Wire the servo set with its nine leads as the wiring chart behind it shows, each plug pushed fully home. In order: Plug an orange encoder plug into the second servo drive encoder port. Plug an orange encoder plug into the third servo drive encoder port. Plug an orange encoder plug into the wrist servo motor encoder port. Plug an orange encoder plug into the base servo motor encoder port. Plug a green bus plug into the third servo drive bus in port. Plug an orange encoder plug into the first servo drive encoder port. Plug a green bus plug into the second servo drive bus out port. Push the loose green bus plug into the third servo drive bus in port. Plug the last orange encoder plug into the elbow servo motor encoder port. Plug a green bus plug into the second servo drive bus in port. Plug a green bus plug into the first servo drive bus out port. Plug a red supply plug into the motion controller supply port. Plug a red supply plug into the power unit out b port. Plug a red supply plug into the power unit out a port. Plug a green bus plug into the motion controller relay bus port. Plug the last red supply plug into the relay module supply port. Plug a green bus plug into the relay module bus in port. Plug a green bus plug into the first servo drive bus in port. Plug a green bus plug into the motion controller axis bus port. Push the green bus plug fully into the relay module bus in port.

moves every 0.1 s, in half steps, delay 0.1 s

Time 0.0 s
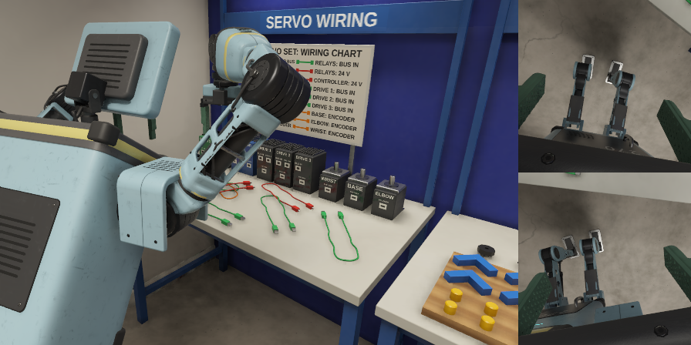C520 R482559476500600500594500466110e510520406 L409568506501600500594500465110e347550533

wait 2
R500502500 L500502500
Re503494499 Le497496501
Re503488499 Le496492501
Re504484499 Le495492503
Re504484499 Le495492503
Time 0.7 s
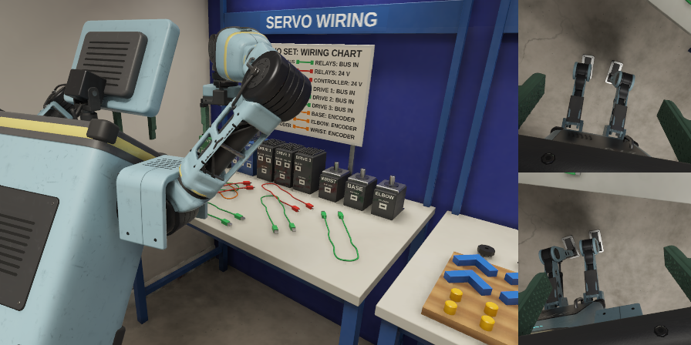C520 R482559476500600500594500466110e510519406 L409568506501600500594499465110e346549534

Re504480499 Le495490503
Re504478499 L500502500e495488503
R500502500e504474499 Le493486502
Re506472500 Le493486502
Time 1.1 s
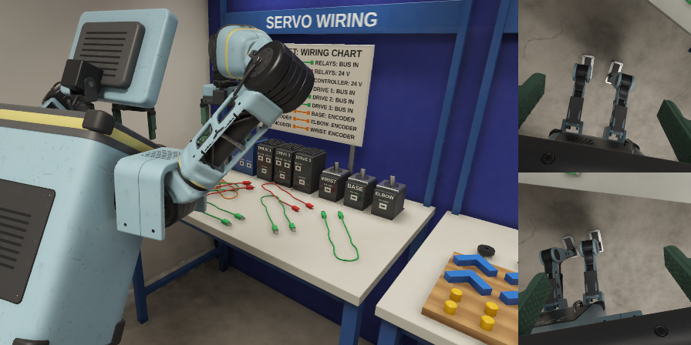C520 R482559476500600500594500466110e511514406 L409569506501600500594499465110e345547534

Re506470500 Le493484502
R502502501e506468500 L500502500e491482501
Re504466501 Le489480501
Re504464501 Le492480499
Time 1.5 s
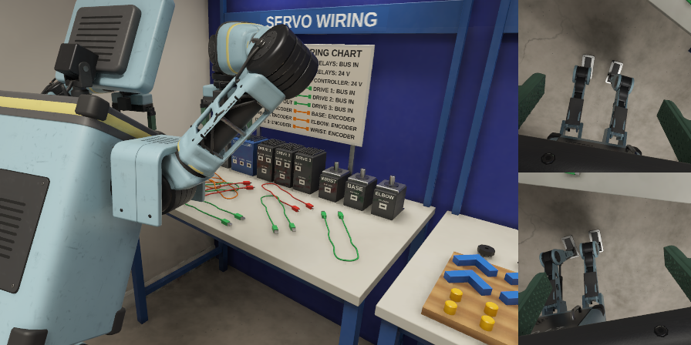C520 R482559476500600500594500466110e512508406 L409569506501600500594500465110e343543534

Re503462503 Le492480499
Re503460503 Le490478499
Re503460505 Le489478496
Re502458507 Le489476494
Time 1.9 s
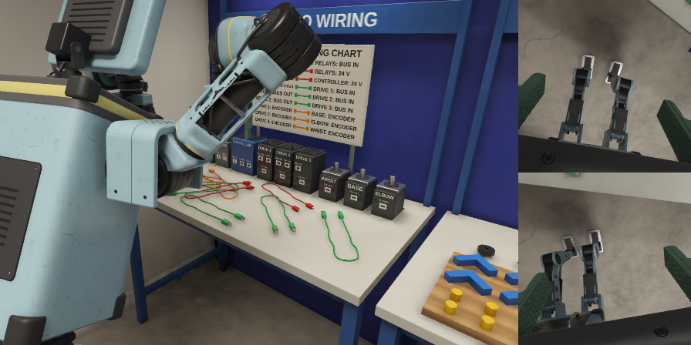C520 R482559476500600500594500466110e513499406 L409569506501600500594500465110e341539534

Re500456506 L498502499e488474492
Re498454508 Le488474492
Re497454510 Le489474490
Re495454509 Le488472486
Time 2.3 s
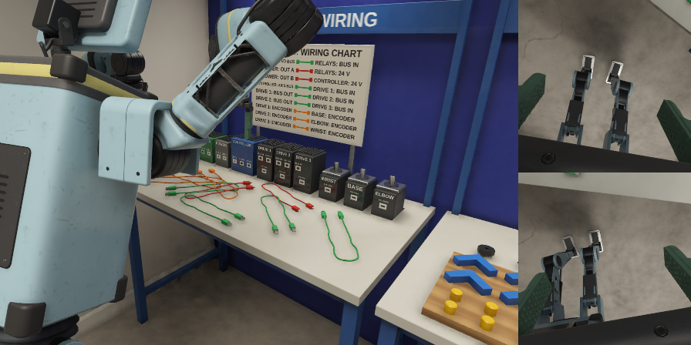C520 R482559476500600500594500466110e513490407 L409569506500600500594500465110e339533533

Re493458508 L500498500e488472486
Re493466508 Le490476486
Re494470506 Le492480487
R500496500e494474504 Le492480485
